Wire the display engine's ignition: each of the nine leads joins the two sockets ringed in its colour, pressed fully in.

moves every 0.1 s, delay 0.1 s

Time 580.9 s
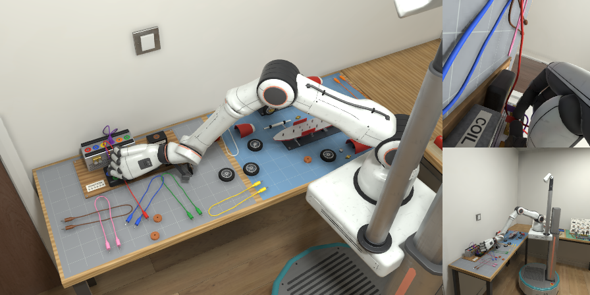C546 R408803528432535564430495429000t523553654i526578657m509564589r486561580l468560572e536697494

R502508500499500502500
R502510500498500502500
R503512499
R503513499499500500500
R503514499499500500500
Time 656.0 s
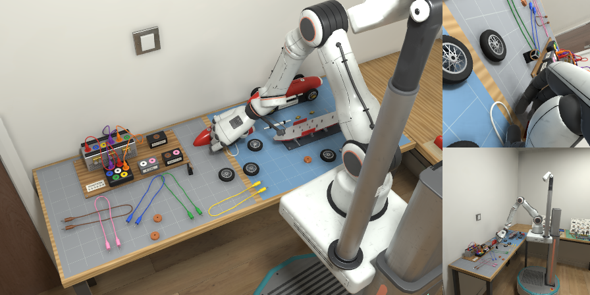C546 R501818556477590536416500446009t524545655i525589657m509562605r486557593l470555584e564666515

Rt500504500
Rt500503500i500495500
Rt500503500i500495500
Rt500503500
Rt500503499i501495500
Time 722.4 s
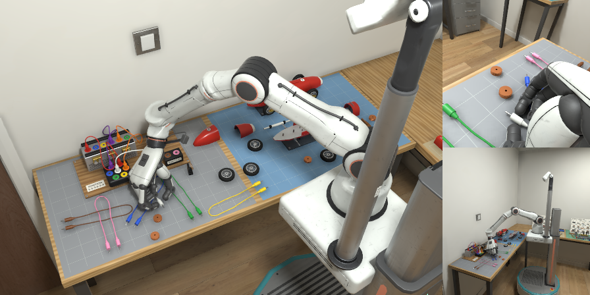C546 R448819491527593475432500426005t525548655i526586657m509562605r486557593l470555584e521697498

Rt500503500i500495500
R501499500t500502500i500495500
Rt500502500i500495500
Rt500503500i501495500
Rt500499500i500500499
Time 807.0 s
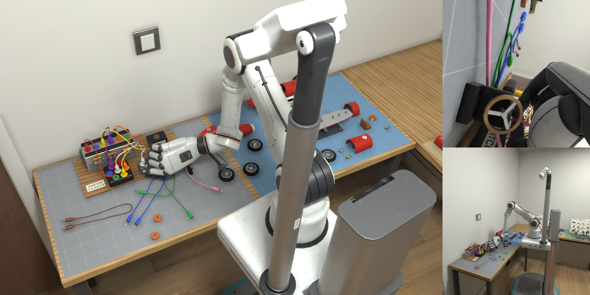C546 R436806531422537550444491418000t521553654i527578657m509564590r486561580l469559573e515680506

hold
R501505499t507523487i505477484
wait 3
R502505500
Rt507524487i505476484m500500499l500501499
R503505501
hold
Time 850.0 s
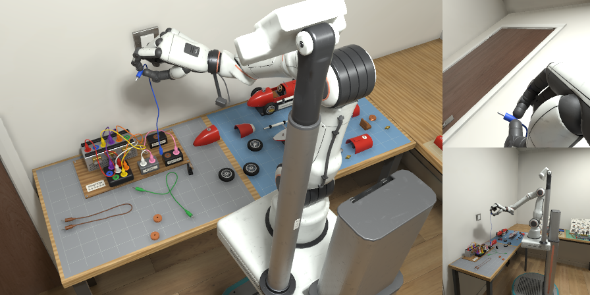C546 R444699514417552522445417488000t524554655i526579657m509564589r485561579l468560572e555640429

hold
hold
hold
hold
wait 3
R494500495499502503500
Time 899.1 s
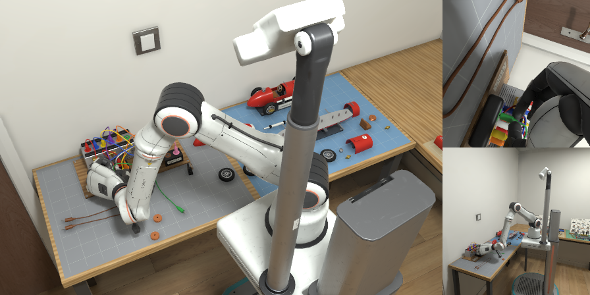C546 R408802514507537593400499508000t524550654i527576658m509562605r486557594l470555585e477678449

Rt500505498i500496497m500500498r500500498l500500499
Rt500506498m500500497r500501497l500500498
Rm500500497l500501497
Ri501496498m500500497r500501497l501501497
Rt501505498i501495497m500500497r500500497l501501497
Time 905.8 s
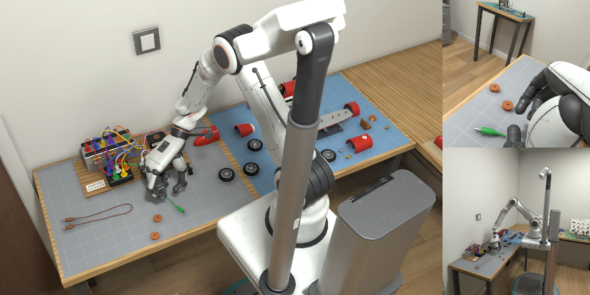C546 R457808491516593468423491436010t525544654i525589657m509562605r486557594l470555584e507669490

R500502499505490492500
R500500499502495496500
hold
hold
R506502496
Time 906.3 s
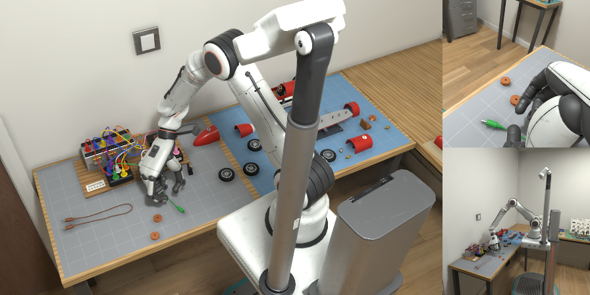C546 R457809491526593474429500429010t525544654i525589657m509562605r486557594l470555584e504670488

R510505491500499501500
R513512486500497501500
R514519485500496500500
R511520489
R505515496501499500500
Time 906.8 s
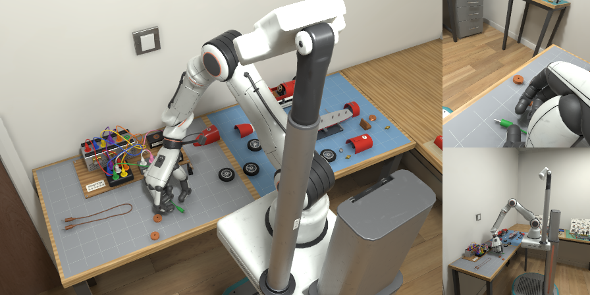C546 R463816485527593475432500427010t525544654i525589657m509562605r486557594l470555584e502672489

R502509499
R501505499
hold
R502500500
hold
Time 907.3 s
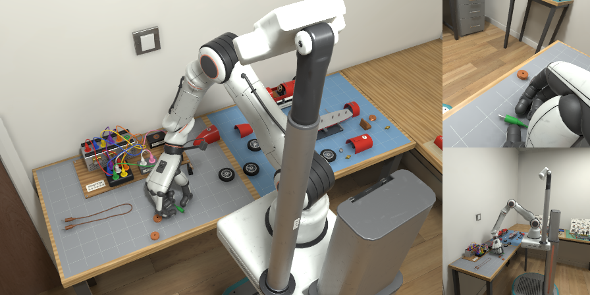C546 R463819485527593475432500426010t525544654i525589657m509562605r486557594l470555584e501673490

Ri500499500
Rt500503500i501497500
Rt500505500i501495500
hold
Ri500495500
Rt500502500i500495500
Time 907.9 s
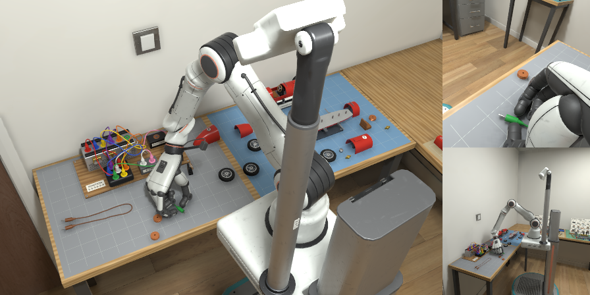C546 R463819485527593475432500426003t525549654i526584657m509562605r486557594l470555584e501673490

Ri500495500
Rt499503500i500495500
Rt499503500i500495500
Rt499504500i500498500
Rt500501499i500497498m500500499r500500499l500500499
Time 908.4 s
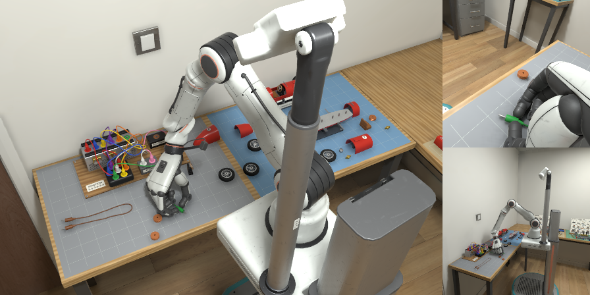C546 R463819485527593475432500426000t524551655i526579657m509562605r486557594l470555584e501673490

Rt501505497i501494496m500500496r500500496l500501497
Rt501507496i502491495m500500495l501501496
Rt501506497i501494497m500500495r500500496l501501496
Rt501504499i501496499m500500495r500500496l501501496
Rt500503499i500497499m500500496r500500496
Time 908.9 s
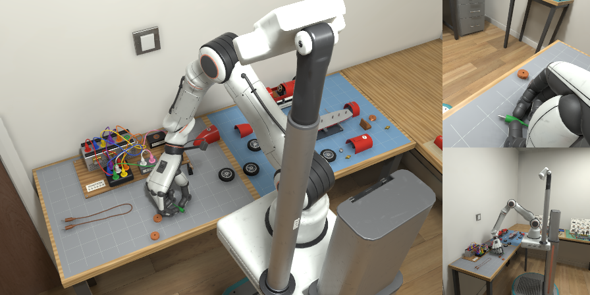C546 R463820485527593475432500426000t525552654i526578656m509562599r486557588l470557579e501673490

Rm500500496r500501496l500501497
Rm500500496r500501496l500501497
R501498499t501504499m500500496r500501496l500501497
R501490499m500500496r499501497l500501497
R500480501500500502500
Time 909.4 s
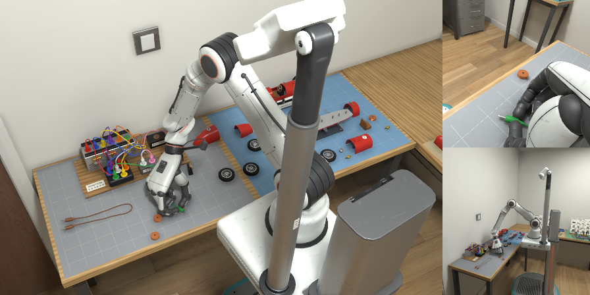C546 R463819484527593475432500426000t524552654i526578657m509562593r486558583l470558575e502672489

R498466506501501511500t501505498i501496498m500501497r499502498l500501498
R496457512503502521500i501495498m500502498
R491456520506502525500t501506497i501494497r500502498
R485463526508501525500t501507497i501493497r500502498
R480469532510501524500t501508496
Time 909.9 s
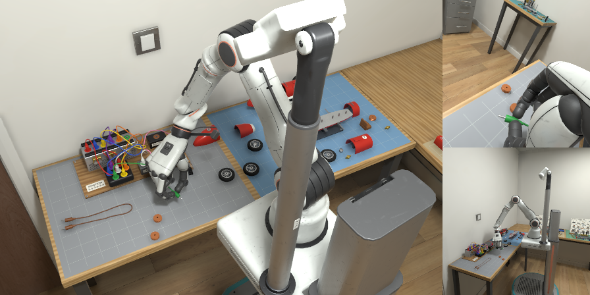C546 R458799492497598482433485427000t525552654i526578657m509564589r486560580l469559573e517658483

R477473535511501524500t501509496i501492496
R476477535511500522500i502491496
R475480536512500520500
R474482538514500520500t502510496
R473484538515500520500i501491495
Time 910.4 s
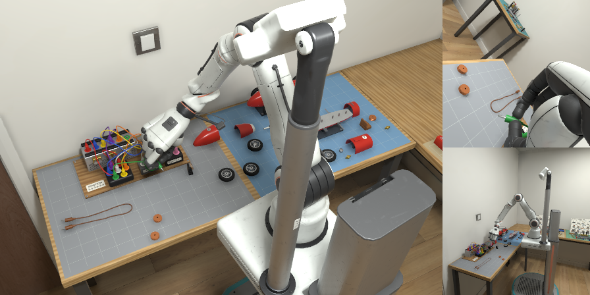C546 R441785514454588505443475422000t525552654i527577657m509564589r486561579l469559572e522656483

R473486538515500519500
R473489537515500517500
R472490538517501517500
R471491539518501518500
R472493538519501517500
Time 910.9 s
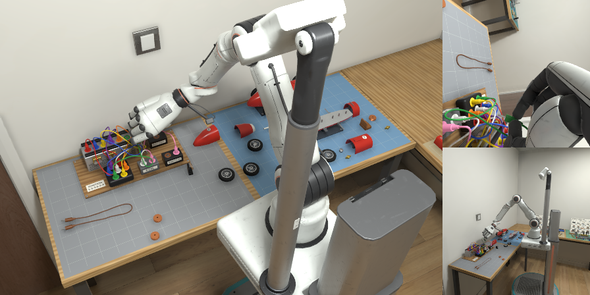C546 R425778534430566526450481415000t525552655i526577657m509564589r486561579l469559572e519662490

R474496536520502516500
R480499527517503513500
R489501515513503509500
R496501506508502506500
hold
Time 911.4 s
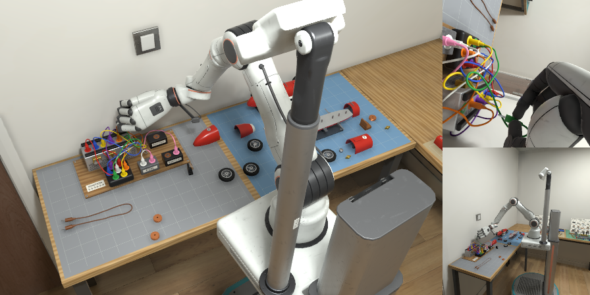C546 R413775550419538544451494413000t525552655i526577657m509564589r486561579l469559572e515669496

R501500499t501507497i501494497m500500499
Rt501505498i501496498
hold
hold
R500499499m500500501
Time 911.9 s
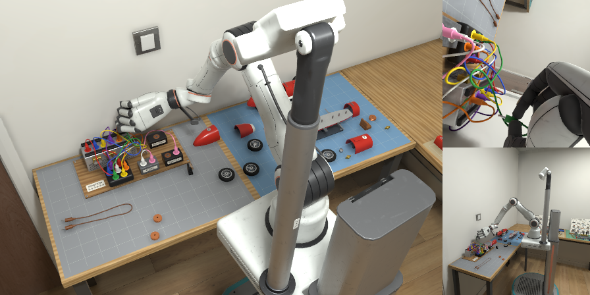C546 R413775550418537544450494413000t525552655i526578657m509564588r486561579l469559572e515669496

R500499498
hold
hold
hold
R501506500501500500500
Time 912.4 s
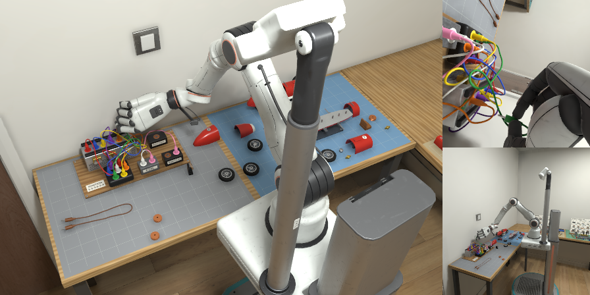C546 R413776549418537544450495413000t525552655i526578657m509564589r486561579l469559572e515669496

R501514499502500500500
R501523499503500500500
R501528499504500500500
R501524499
R501517499
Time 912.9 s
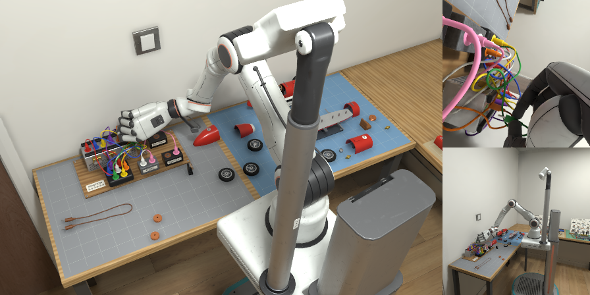C546 R413788549418535546451499413000t525552655i526578657m509564589r486561579l469559572e511676500

R501509499t501506497i501495497
R501506499t501505498i501496498
R501504500t500504498m500500501r500500501
R502504500m500499502r500500502l501499501
R502502499r500499502l501499502
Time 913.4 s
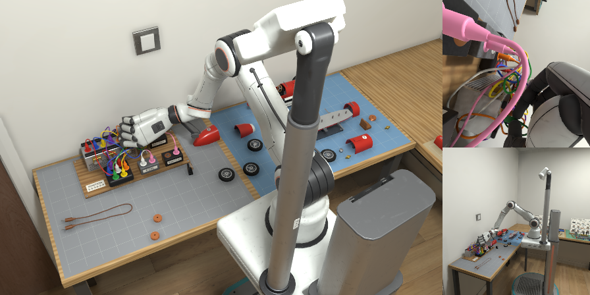C546 R413792549418535546451499413000t525552655i527578657m509564590r486561580l469559573e510678502

hold
Rm500500502r500500501
Rt500505498i500495498
hold
Rt501506498i501494497m500500502r500499502l501499502
Rt501507497
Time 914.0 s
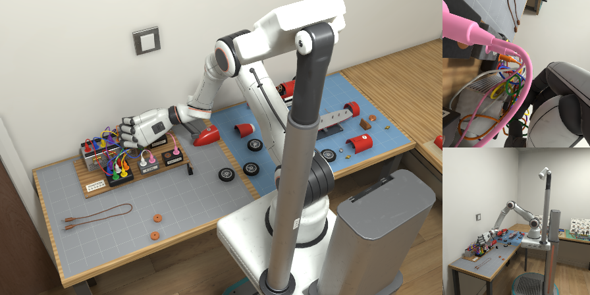C546 R413792549418535546450499413000t524552655i526578657m509563593r486560583l470558575e510678502

Ri501493496
Rt501508497i501492496
Rt501508496r499500499
Rt502509496i502491495m500500499l500501499
hold
R500500500t502510496i502490495m500500498r500501498l500501498
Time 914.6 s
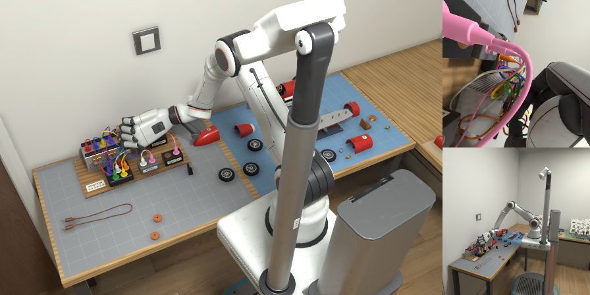C546 R413792549418535546450499413000t524552655i526578657m509563593r485559583l469558575e510678502

R501501500
R501502499t502511495i502489494m500501498r500501498
Rt501512494i502488493
R501501500
R502501500t502513494i503487493m500499501r500500501l501500501
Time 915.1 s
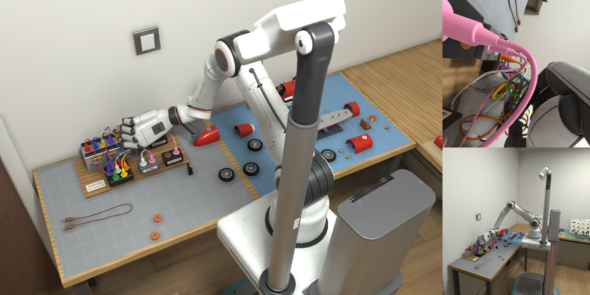C546 R413793550418535546451499413000t524553655i526578657m509564591r486560581l469559574e510679502

Rt502514493m500499502
Ri503486492
Rt502515492i501485491m500500502r500499501l501499501
Ri501484491
R501500500t503516492
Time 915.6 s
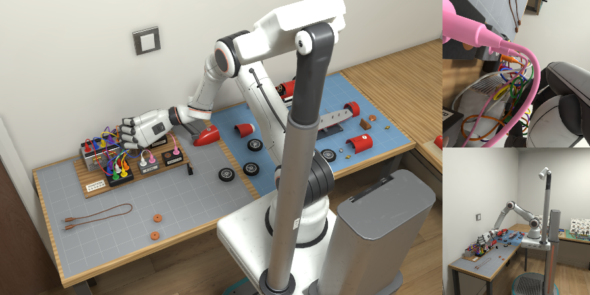C546 R413793550418535546450499413000t524553655i526578657m509563594r486559583l470558575e510679503

Rm500500499
Rt502517491i501483489r500501499
Rt502518491i501482489
R502501500t502518490l500501499
R502502500499500500500t503519490i502481488
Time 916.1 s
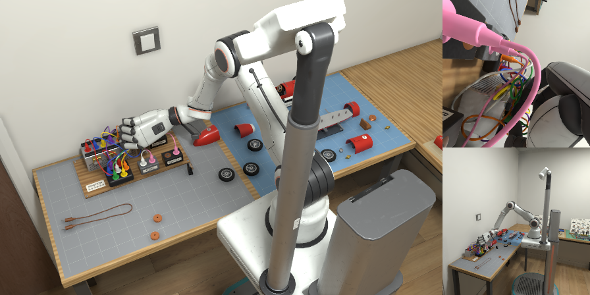C546 R413793550418535546450499413000t524553655i526578657m509563593r486560583l470558575e510679503

R501502500498500501500
R501504500498500501500t503520489i504480488m500500499
R501506500498500501500
R501508499498500501500t504521488i505479487r499500499
R501508499498500501500
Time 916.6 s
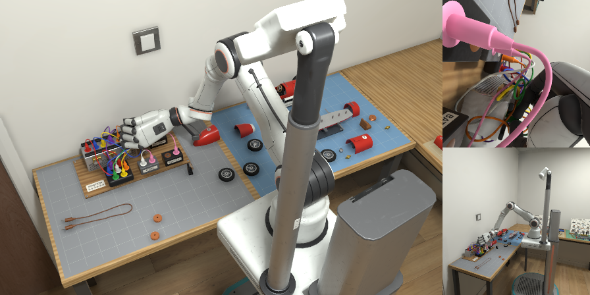C546 R413795550418535545451495413000t523553655i526578657m509563592r486560582l469558575e510682504

R501508499498500501500t505522488i505478486m500501499r500501498l500500499
R501509499
R501510499t505523487i505477485m500501499
R501510499
Rt506524486i505476484m500500499l501501499
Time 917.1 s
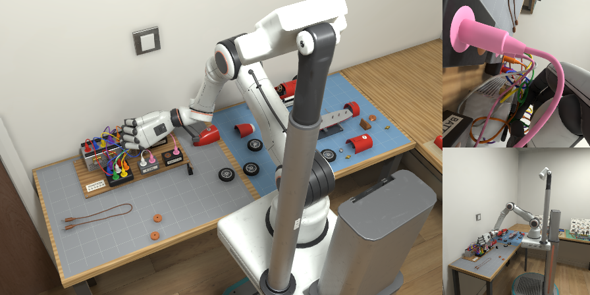C546 R413795550417535544451493413000t521554654i526578657m509564590r486561581l469559573e510683505

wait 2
R501504499t507523487r499500499
R501501499t506514492i503486490m500500503r499499502l501499502
R501500499t504500498i500501496m499498510r500498506l501497508
R501500499t503492500i498510499m499499510r500497511l501497510
R501500498500500501500t503490501i498511500m500499506r500498506l501498508
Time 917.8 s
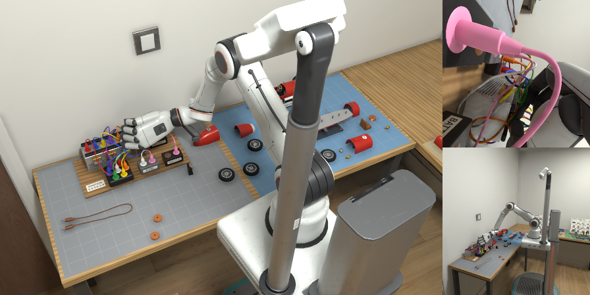C546 R413795550418536544451493413000t523553653i526579656m509562596r486559585l469557578e510683505

R501499498t501490502i498511502m500500503r500500503l501499505
Rt500496501i499508501m500500503r500500503l500500502
R501499499t500499500
Rm500500503
Rm500500503r500499502
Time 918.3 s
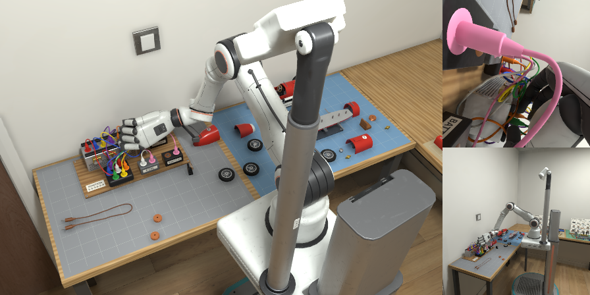C546 R413795550417535544451492413012t524544655i524592657m509562603r486558593l469556584e510683505

Rt500501500i500499500
Ri500498500
R501498499
R503491498i500497500
R507483496500501500500
R517478490498503500500
R524481484495507500500
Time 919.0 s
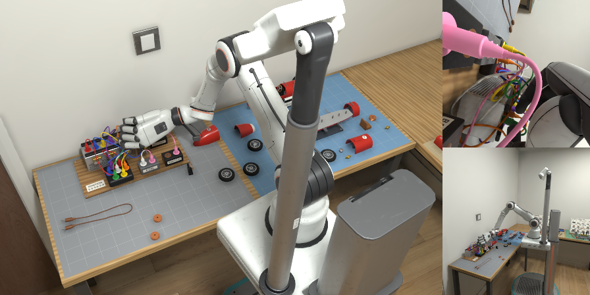C546 R415790548418535545450492414010t524545655i525590657m509562605r486557594l469556584e513676502

R517486482491513500500
R504491483486519500500i500499500
R495495482484522500500
R492496479483522500500
R490497475483522500500
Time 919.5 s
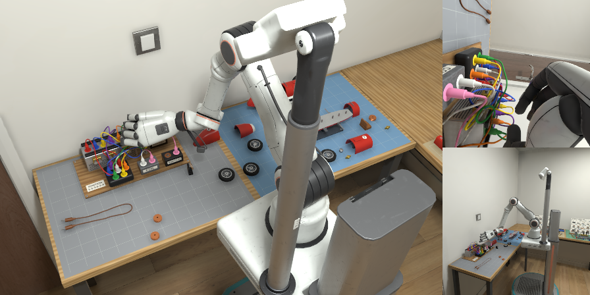C546 R420785540434548558426474438009t524545655i525589657m509562605r486557594l469556584e512664489

R488499474484522500500
R487500472483522501500
R486501471483521502500
R485502470483521502500
R485502471483521503500
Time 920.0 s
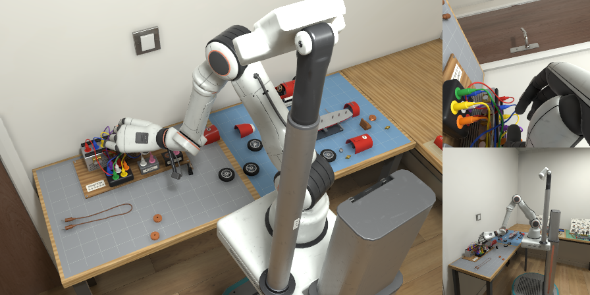C546 R414787525459568560410459484009t524545655i525589657m509562605r486557594l469556584e504658470

R485502472483521504500
R485503473483520505500
R485503473482520506500
R485503475482520506500
R486504477482520507500
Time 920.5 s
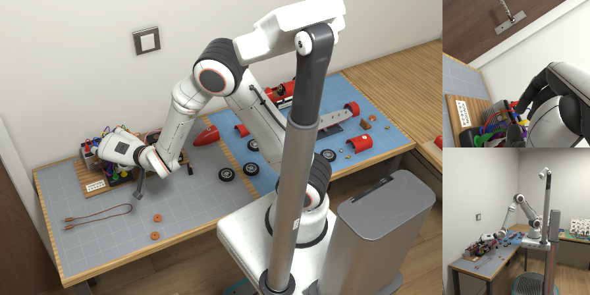C546 R407790510473585546418455535009t524545655i525589657m509562605r486557594l469556584e498657456

R487504479483519507500
R488504480482519507500
R489504480482518507500
R490504481482518508500
R490505482482519508500
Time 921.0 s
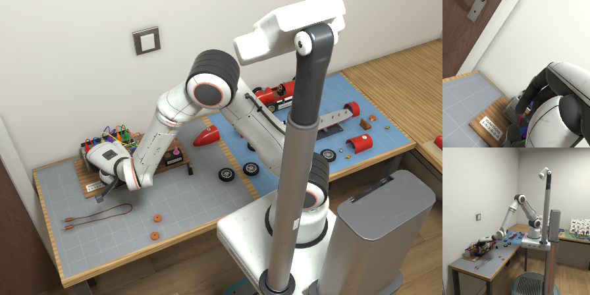C546 R400793497473594523444465575009t524545655i525589657m509562605r486557594l469556584e495659449

R491505483481519508500
R491506483481519508500
R491507482481519507500
R488510478482516506500
R483515469488507504500
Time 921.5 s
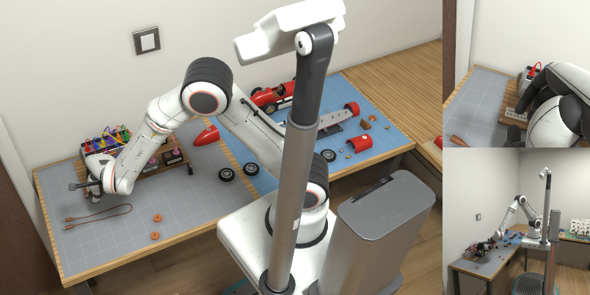C546 R393797486463593500479492597009t524545655i525589657m509562605r486557594l469556584e491662446

R480520464495498501500
R484520470499496499500
R490518481500497499500
R496510493500498499500
R500502498
